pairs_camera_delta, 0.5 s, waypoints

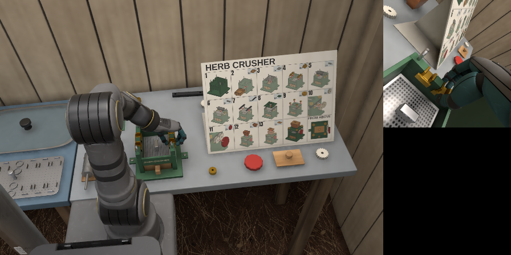R -60 42 1107, 6 66 75, 99 -15 4, 20, tips 13 22 104, 17 55 105, 3 55 105. Base. Camera 956, -5 -66 -75

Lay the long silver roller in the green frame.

position x=-44 y=-57 z=-30 rotation rx=-2.1 ry=-27.2 rz=-30.5 grip=+38 thumb thumb_x=+0 thumb_y=-21 thumb_z=+0 index index_x=+0 index_y=+21 index_z=+0 middle middle_x=+0 middle_y=+22 middle_z=+0 | base forward=+0 left=+0 turn_left=+0.0
